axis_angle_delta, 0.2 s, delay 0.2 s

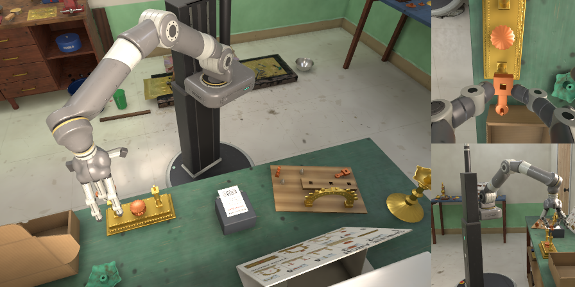R 285 -638 208, 1 5 -100, 91 -41 -1, 20, tips 0 -23 176, 30 94 176, 0 20 177, -30 94 176. Base. Camera 911 -705 960, -53 44 -72, 64 77 -1

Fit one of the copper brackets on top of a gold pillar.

position: -1.1 -1.7 -2.2; rotation: 0.02 -0.19 0.98 0.9; gripper: 0.5; thumb: 0.0 1.1 -0.4; index: 0.0 0.0 0.0; middle: 0.0 -1.6 -0.6; ring: 0.0 0.1 0.0
